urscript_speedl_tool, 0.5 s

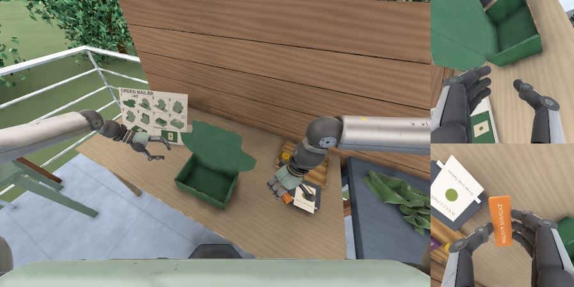R 263 553 242, 1 100 0, -91 1 -41, 29, tips 0 -23 144, 23 23 146, 0 23 147, -23 24 147. L -245 545 423, 77 64 0, -49 59 -64, 39, tips 0 29 145, 23 -28 146, 0 -28 146, -23 -28 147. Base. Head 0 49. Camera 1460, 0 75 66, 100 0 0

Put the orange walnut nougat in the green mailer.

speedl(in_tool([-0.070, 0.212, -0.005, -0.01, -0.02, 0.60]), a=5) # right
rq_move(227) # right
set_thumb([0.000, 0.000, 0.000]) # right
set_index([0.000, 0.000, 0.000]) # right
set_middle([0.000, 0.000, 0.000]) # right
set_ring([0.000, 0.000, 0.000]) # right
speedl(in_tool([-0.001, 0.001, -0.001, 0.00, 0.00, 0.00]), a=5) # left
rq_move(174) # left
set_thumb([0.000, 0.000, 0.000]) # left
set_index([0.000, 0.000, 0.000]) # left
set_middle([0.000, 0.000, 0.000]) # left
set_ring([0.000, 0.000, 0.000]) # left
set_base([0.000, 0.000, 0.000])
set_head([0.00, 0.00])
